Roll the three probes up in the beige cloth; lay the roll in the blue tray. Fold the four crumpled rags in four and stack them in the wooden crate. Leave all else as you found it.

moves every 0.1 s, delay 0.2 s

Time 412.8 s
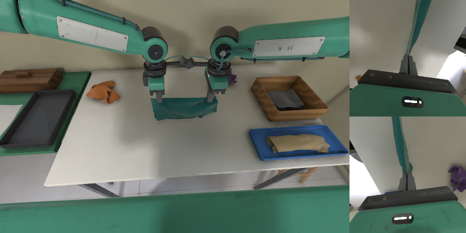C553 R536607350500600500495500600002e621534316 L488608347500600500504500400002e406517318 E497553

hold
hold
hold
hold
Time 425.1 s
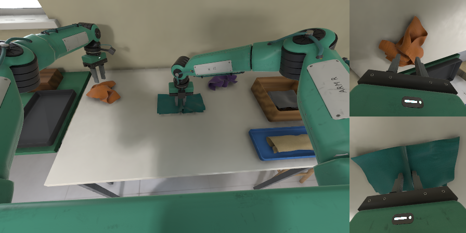C553 R510645378500600500600500506025e584553336 L406628402491595472473470409041e403555326 E497553

R501504498500500500493
hold
R502504499499501500493
hold
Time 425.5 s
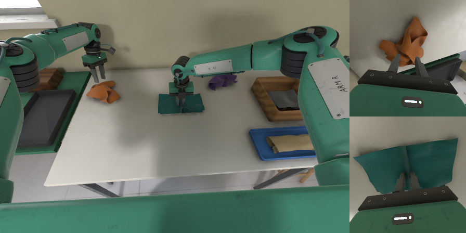C553 R510645378500600501600500506015e584552336 L406628402491595472473470409041e403555326 E497553

R502505498500500500495
R502505498500500499495
R502505498500500499495
R502505498499500499495
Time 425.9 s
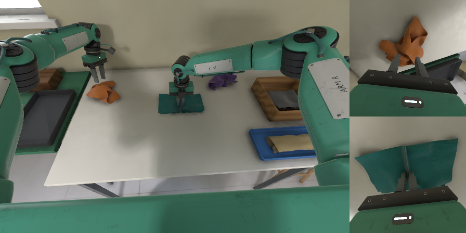C553 R510645378499600501600500505009e584552336 L406628402491595472473470409041e403555326 E497553

hold
hold
hold
hold
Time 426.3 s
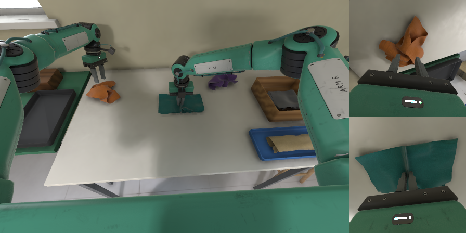C553 R510644378500600500600500506008e584552336 L406628402491595472473470409041e403555326 E497553

R502497498
R502489498
R501483498500500500500
R501479498
R501477499
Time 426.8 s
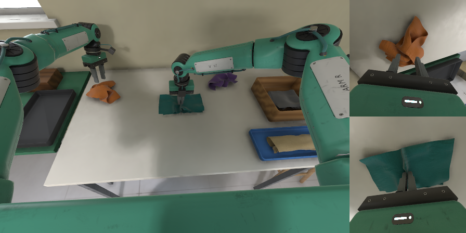C553 R510641377500600500600500506004e585550335 L406628402491595471473470409041e402555325 E497553

R501477499
R502476499500500500490
R503474499
R504472500
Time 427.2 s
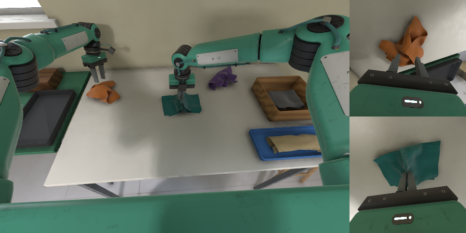C553 R510631377500600500600500506003e587544334 L406627402491595471473470409041e402555325 E497553

R506472500
R508473499
R512474499
R520477499
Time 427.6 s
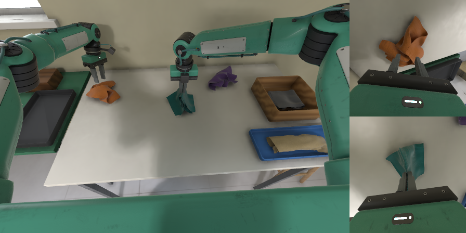C553 R513618377500600500600500506003e590539332 L406628402491595471473470409041e402555325 E497553

R528479499e520489491
R534481499
R537482499
R539483499
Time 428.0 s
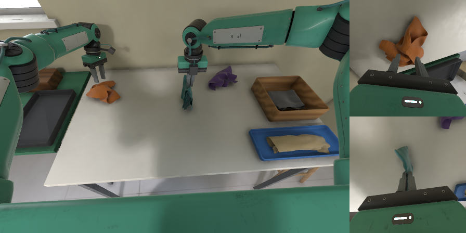C553 R523611377500600500600500506003e600534328 L406628402491595471473470409041e402555325 E497553

R539482500
R539483500500501499500
R539483499
R538482499e523495484
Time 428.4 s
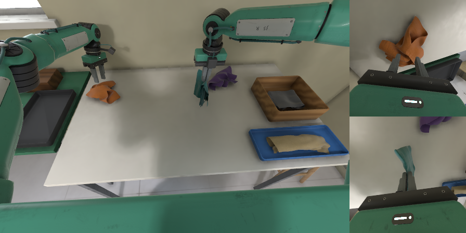C553 R541603377500600500600500505003e612532321 L406628402491595471473470409041e402555325 E497553

R538482499e522494483
R538483499
R538483499
R539482500
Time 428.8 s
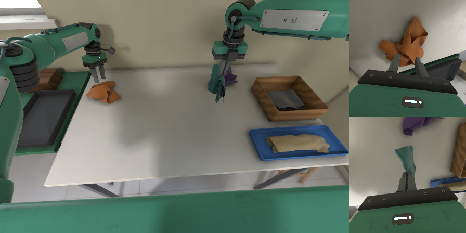C553 R556597377500600500600500505003e623529313 L406628402491595471473470409041e402555326 E497553

R536483499
R522489499
hold
hold
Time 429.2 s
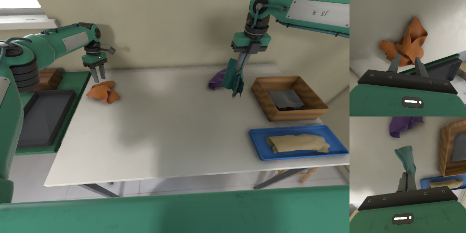C553 R569591377500600500600500505003e630530307 L406627402491595472473470409041e402555326 E497553

R499499499
R500499499
hold
hold
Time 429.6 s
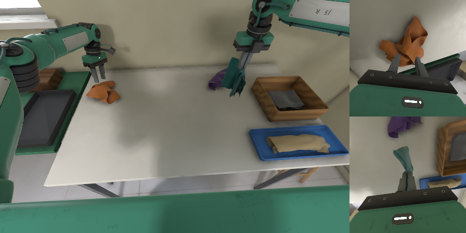C553 R570591377500600500600500505003e630529306 L406628402491595471473470409041e402555326 E497553

hold
hold
hold
hold
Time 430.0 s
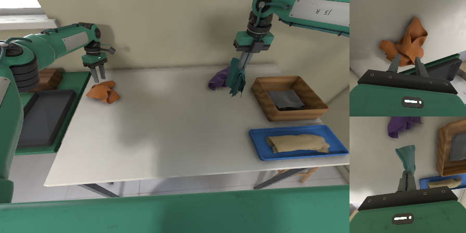C553 R569591377500600500600500505003e630529307 L406628402491595471473470409041e402555326 E497553

hold
hold
hold
hold
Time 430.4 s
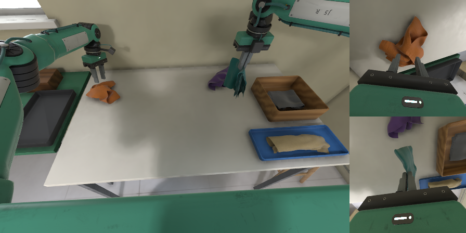C553 R569591377500600500600500505003e630529307 L406628402491595471473470409041e402555326 E497553

hold
hold
hold
hold
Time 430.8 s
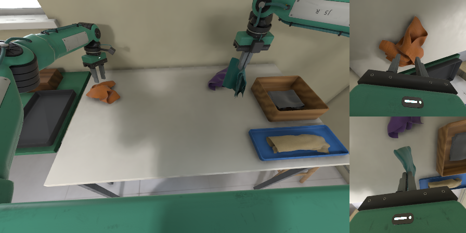C553 R569591377500600500600500505003e630529307 L406628402491595471473470409041e402555326 E497553

hold
hold
hold
hold
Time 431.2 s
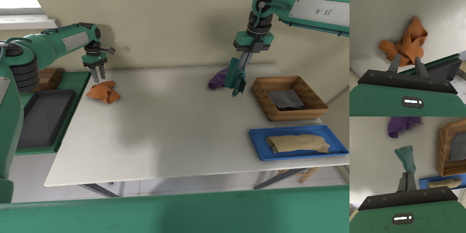C553 R569591377500600500600500505003e630529307 L406628402491595471473470409041e402555326 E497553

hold
hold
hold
hold
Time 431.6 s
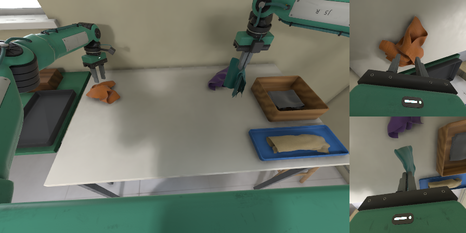C553 R569591377500600500600500505003e630529307 L406628402491595471473470409041e402555326 E497553

hold
hold
hold
hold
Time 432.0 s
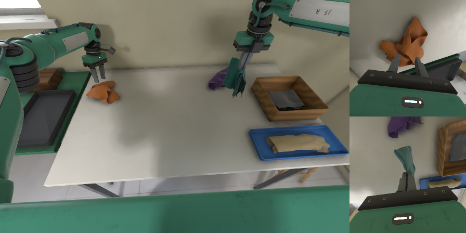C553 R569591377500600500600500505003e630529307 L406628402491595471473470409041e402555326 E497553

hold
hold
hold
hold
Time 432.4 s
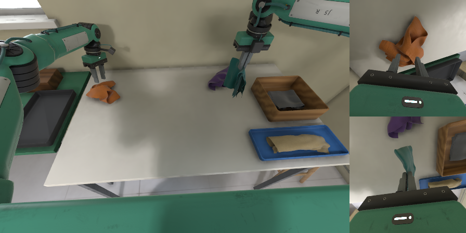C553 R569591377500600500600500505003e630529307 L406628402491595471473470409041e402555326 E497553

hold
hold
hold
hold
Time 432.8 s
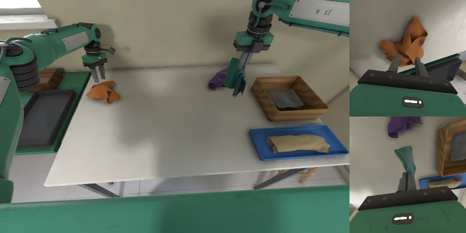C553 R569591377500600500600500505003e630529307 L406628402491595471473470409041e402555326 E497553

hold
hold
hold
R521498500500500501500
R543496501500500503500
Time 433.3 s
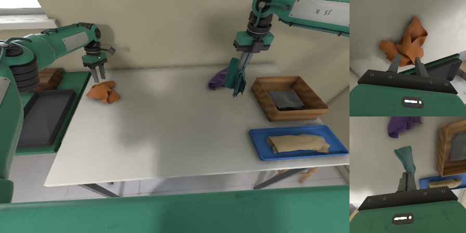C553 R569591377500600500600500505003e630529307 L406628402491595471473470409041e402555326 E497553

R554496501500501504500e523508478
R553496500500501503500
R552496501500500503500
R551496501500500503500
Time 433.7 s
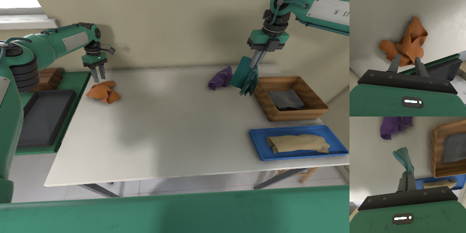C553 R586590378496600500600504504003e639533298 L406627402491595471473470409041e402555326 E497553

R549498501500500503500
R546500501500500502500
R540504501500500501500e505505495
R535508501e503503497
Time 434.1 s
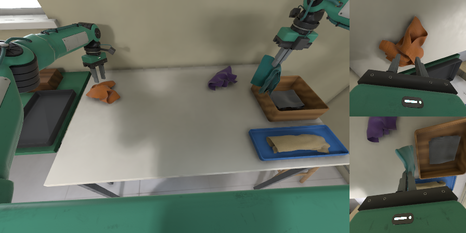C553 R608589379491600500599509505003e646537290 L406628402491595471473470409041e402555326 E497553

R528511501
R522516500500501500500
R513520499500500503500
R506522499500500506500
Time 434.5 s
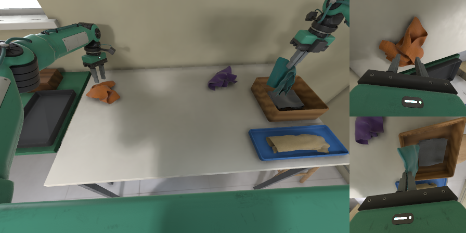C553 R622594379490599499599510505003e648540288 L406628402491595471473470409041e402555326 E497553

R501525499500500508500
R499525499500501508500
R498516499500500505500
hold
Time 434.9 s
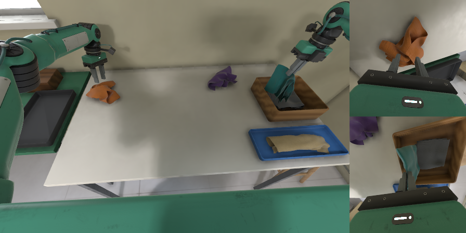C553 R625606379480598499598520504003e649545287 L406628402491595471473470409041e402555326 E497553

hold
hold
hold
hold
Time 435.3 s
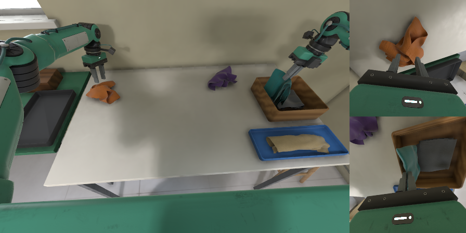C553 R625607379478598499598522505003e649546287 L406628402491595471473470409041e402555326 E497553

hold
R498498499
hold
hold
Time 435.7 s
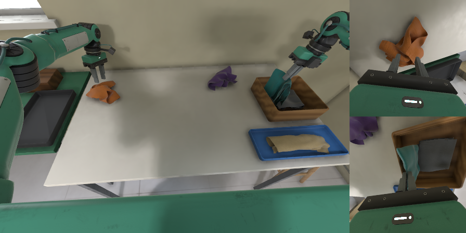C553 R625607379478598499598522505003e649546287 L406628402491595471473470409041e402555326 E497553

hold
hold
hold
hold
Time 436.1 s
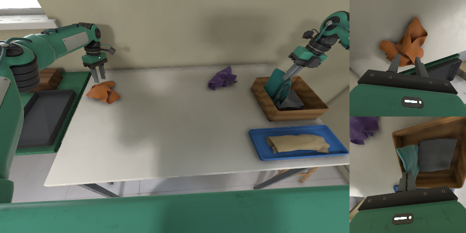C553 R624607379478598499598522505003e649546287 L406628402491595471473470409041e402555326 E497553

hold
hold
hold
R501506498500500502500
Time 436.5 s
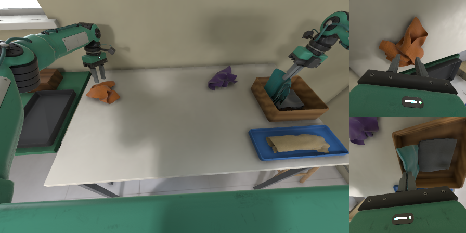C553 R624607379478598499598522505003e649546287 L406628402491595471473470409041e402555326 E497553

R504513499500500504500
R513515499500501504500
R521511500500500503500
R526509500
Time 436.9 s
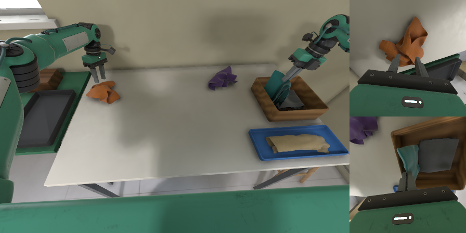C553 R627612379475597499597526504003e650548287 L406628402491595471473470409041e402555326 E497553

R527510500500500500500
R527513500e496502507
R527516501e495505508
R527519501e495510509
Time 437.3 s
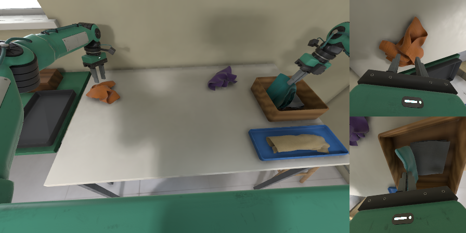C553 R639617380473596499596527505003e649550288 L406628402491595472473470409041e402555326 E497553

R527523500e494512511
R525526500e493512511
R522526500500500498500e492513513
R517523500500500495500e492508511
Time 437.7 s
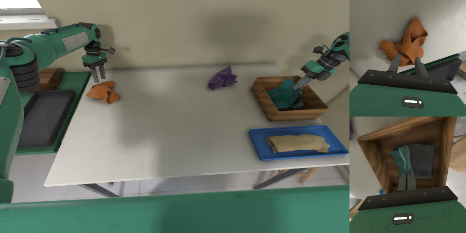C553 R650627381473596499596527505003e648554291 L406628402491595471473470409041e402555326 E497553

R512519500501500493500e495506509
R507509500
hold
hold
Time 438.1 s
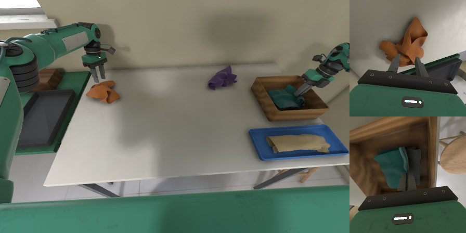C553 R656635381479598499598521505003e646556293 L406627402491595471473470409041e402555325 E497553

hold
R500503499500500496500
R502506499500500492500
R501504499
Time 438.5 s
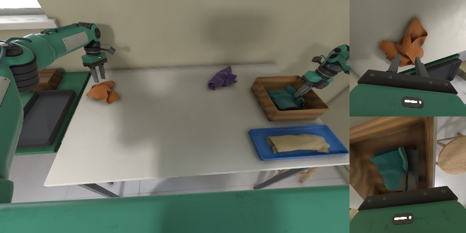C553 R657635381480598499598520505003e646557293 L406627402491595471473470409041e402555326 E497553

hold
R500499498
hold
hold
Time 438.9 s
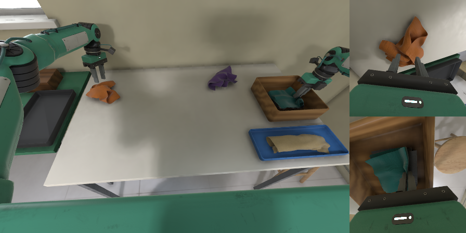C553 R657637381487599499599513505003e646556293 L406627402491595471473470409041e402555326 E497553

R499499499
R500499499501500498510
R501499499501500497508
R502498499500501496516
R503497499500501495500
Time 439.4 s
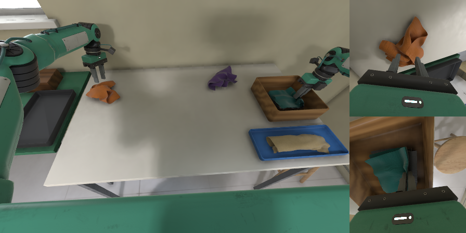C553 R658637381489599500599511505013e647556293 L406627402491595471473470409041e402555326 E497553

R502489499500500494507
R500476499501500493500
R495463497501500494508
R488455494
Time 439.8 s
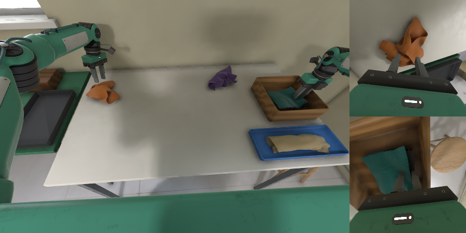C553 R659633381497600500600503504022e647553291 L406627402491595471473470409041e402555325 E497553

R479456492500500499510
R468462489
R459471487
R455480486e502490493
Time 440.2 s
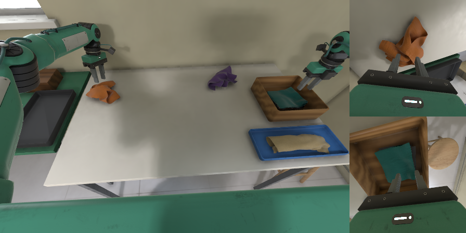C553 R651616378500600501600500504040e651547285 L406627402491595471473470409041e402555326 E497553

R463488488
R481494493
hold
hold
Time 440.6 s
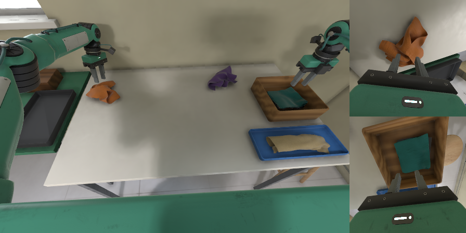C553 R637610374500600501600500504040e652544282 L406628402491595471473470409041e402555326 E497553

hold
L498508492e498501500
L497517488
L497518489
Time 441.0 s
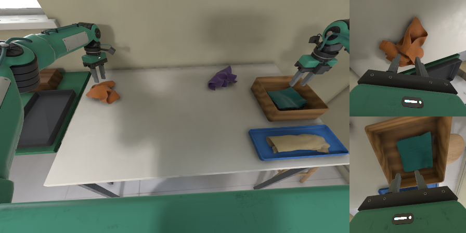C553 R637611374500600500600500504040e652544282 L406629401491595472473470409041e401554325 E497553

L498513494
L499510496
L500509497
hold
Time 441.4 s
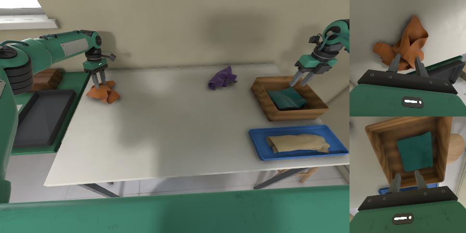C553 R637610374500600500600500504040e652544282 L405635398491595471473470409041e398556324 E497553

L499501498
L499500498500500500497
hold
L500499499
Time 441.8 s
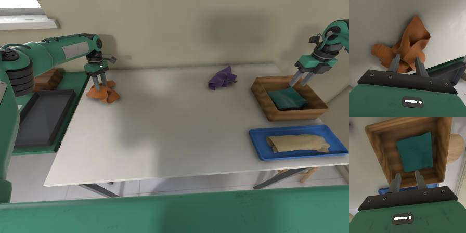C553 R637611374500600500600500504040e652544282 L405637398491595472473470409039e398557324 E497553

hold
hold
hold
L499500497500500499495
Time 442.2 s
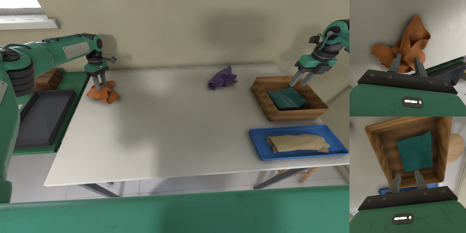C553 R637611374500600500600500504040e652544282 L405637398491595471473470409038e398557324 E497553

L499500497500500499490
L498499497
L499499497501500500494
L499499497
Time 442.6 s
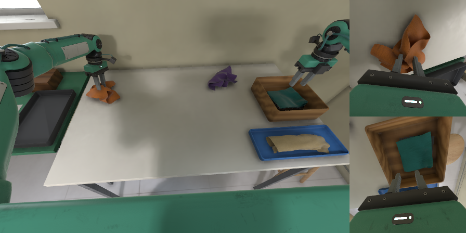C553 R637611374500600500600500504040e652544282 L405637398492595471472470409028e398557324 E497553

L498499496500500500495
hold
L499500497
hold
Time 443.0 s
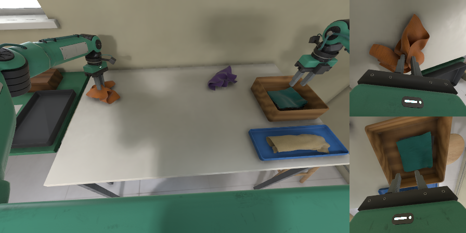C553 R637611374500600500600500504040e652544282 L405637397492596472472470409017e396556323 E497553

hold
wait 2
L499498498500500500494
L499497498500500500491
L499497498
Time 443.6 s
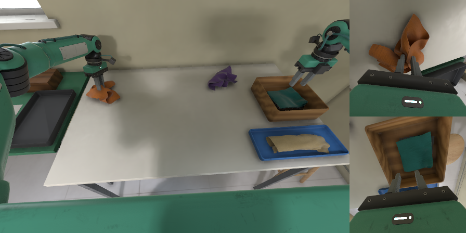C553 R637611374500600500600500504040e652544282 L405637396492595471472470409007e396556323 E497553

L499497498
hold
hold
L500499499500500500497
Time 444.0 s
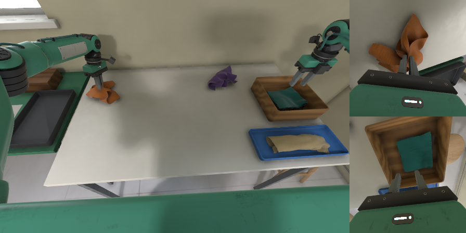C553 R637611374500600500600500504040e652544282 L405636396492595472473470409007e395556323 E497553

hold
L500499498500500500504
L499499498500500500495
hold
